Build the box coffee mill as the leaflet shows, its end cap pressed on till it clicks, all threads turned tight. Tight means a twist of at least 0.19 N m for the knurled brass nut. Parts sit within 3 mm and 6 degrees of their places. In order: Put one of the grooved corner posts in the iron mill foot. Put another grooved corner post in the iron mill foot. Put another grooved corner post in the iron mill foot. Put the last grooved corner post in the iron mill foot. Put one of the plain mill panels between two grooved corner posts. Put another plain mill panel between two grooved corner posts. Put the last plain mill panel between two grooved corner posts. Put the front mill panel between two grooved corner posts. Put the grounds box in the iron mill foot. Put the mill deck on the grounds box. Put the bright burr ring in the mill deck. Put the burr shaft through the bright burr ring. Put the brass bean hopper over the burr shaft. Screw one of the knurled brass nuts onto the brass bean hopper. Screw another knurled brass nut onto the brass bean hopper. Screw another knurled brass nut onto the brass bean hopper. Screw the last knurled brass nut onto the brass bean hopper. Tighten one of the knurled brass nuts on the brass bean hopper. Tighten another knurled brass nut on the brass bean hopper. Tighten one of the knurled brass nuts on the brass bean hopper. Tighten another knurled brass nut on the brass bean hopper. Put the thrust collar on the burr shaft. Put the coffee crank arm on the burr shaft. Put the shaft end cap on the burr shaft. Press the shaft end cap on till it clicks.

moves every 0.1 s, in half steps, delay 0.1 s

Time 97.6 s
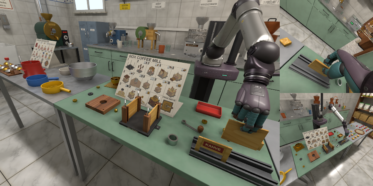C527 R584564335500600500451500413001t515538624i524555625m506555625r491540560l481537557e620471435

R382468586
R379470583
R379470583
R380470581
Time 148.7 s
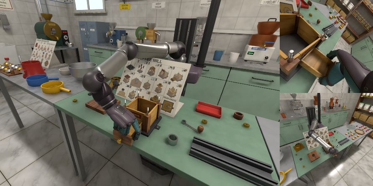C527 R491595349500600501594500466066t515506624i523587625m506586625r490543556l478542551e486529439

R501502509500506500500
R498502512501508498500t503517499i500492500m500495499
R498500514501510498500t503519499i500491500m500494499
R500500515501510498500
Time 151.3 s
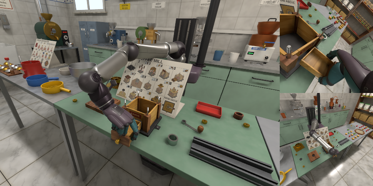C527 R490594347500600502595500468065t515506625i524587625m506586625r490543556l478542551e488529435

R503504511t501518499i499490500m499493499
R501504511t501516499i499491500m499494499
R501504511t501514499i499492500m499495499
R501504509t501513500
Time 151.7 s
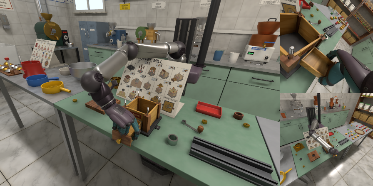C527 R491594348500600501595501469066t515506624i524588625m506586625r490543556l478542551e486529437

R501502509m500496500
R504502508t501512500i500492500
R504500506t501513500
R503500505500504500500t501515499i500491500m500494499
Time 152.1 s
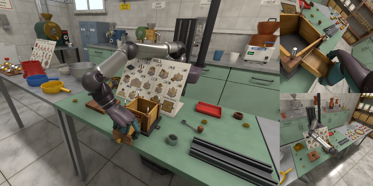C527 R491595349500600501595501468066t515506624i524588625m506586625r490543556l478542551e486528438

R500500506500506500500t501516499i499491500
R496502511500510500500
R496502511501510498500
R496500513499510497500t501514500m500495500
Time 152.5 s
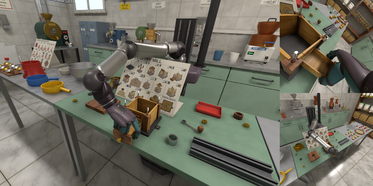C527 R491595350499600501593501464066t515506624i524588625m506586625r490543556l478542551e485528441

R496500511499510497500
R497500510
R498500508500504500500
Rt501516499m500494499
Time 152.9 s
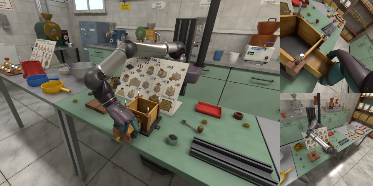C527 R490595351500600500592500460066t515506625i524588625m506586625r490543556l478542551e483527443

Rt501517499
Ri499490500
hold
R505500512t501516499
R510500522
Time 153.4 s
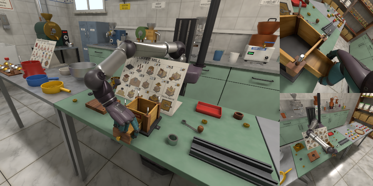C527 R491595351500600500592500460066t515506625i524588625m506586625r490543556l478542551e483527444

R515500532
R519500540503500499500e486500537
R523500541
R521500538
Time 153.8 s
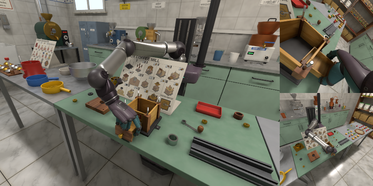C527 R493595357500600501592500460066t515506624i524588625m506586625r490543556l478542551e481526450

R517500526t501515500i500491500
R508500515
hold
Rt501516499
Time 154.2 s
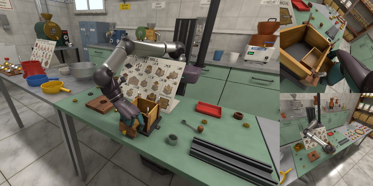C527 R496595361500600502592500460066t515506625i524587625m506586625r490543556l478542551e480526453

Rt501520499i499489500m500493500
Rt501516499i499491500m500494499
Rt500505500i500497500m500498500
Rt500498500i500501500m500501500
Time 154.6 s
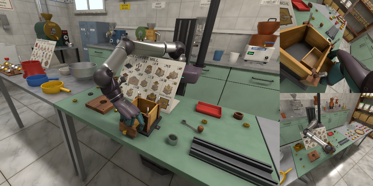C527 R496595361501600502592500460066t515506625i524588625m506586625r490543556l478542551e480526453

Rt500496500i500503500m500503500
Rt500495500i500505500m500505500
Rt500488500i500512500m500513500r500498504l501498503
Rt500492500i500509500m500511500r500499504l500499503
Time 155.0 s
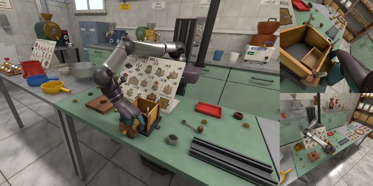C527 R496595361501600502592500460079t515499625i524594625m506592626r490542556l478542551e480526453

Rm500507500r500498507l501498506
Rl500499503
Rr500500504l500500502
Rr500500502l500500502
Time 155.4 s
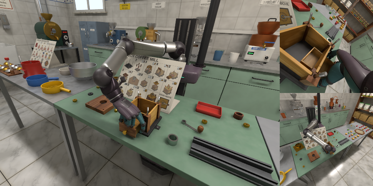C527 R496595361501600502592500460090t515495625i524599625m506599626r490541563l478540556e480526453

Rr500500502
hold
Rr500500502l501500501
R502496501t500505500i500494500m500495500l501499502
R502474501t500511500i500488500m500489500
R502452501i500488500m500489500
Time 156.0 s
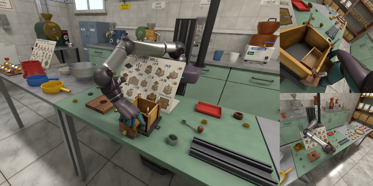C527 R496594361501600502592500460080t515499625i524593625m506595626r490541566l479539560e480525453

R499444497t500509500i500488500m500488500
R495452490t500509500i500489500m500488500
R484472472505504497500t500513500i499493500m500494499r500500498l500501499
R473488452511510493500t501529496i499487499m500487497r500500497l500500497
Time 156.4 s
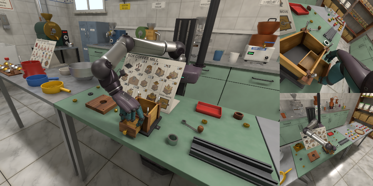C527 R494586359501600502591500460054t515512625i524580625m506580625r490541566l479539560e481521452

R470502442516516490500t500502500i500499500m500498500r500499500l500501500
R471512445518518491500t500503499i500497500m500496500l500500501
R479522460518520491500t499489501i500505500m500504501r500500502
R486532477518520491500
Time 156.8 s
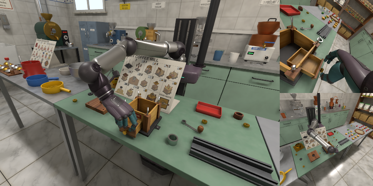C527 R489587350508599512587499450041t515520624i523576625m506576625r490540566l478539559e486525437

R493538489518520491500t500495500i500502500
R499538496516516490500
R501532498513514494500
R503526499510510495500
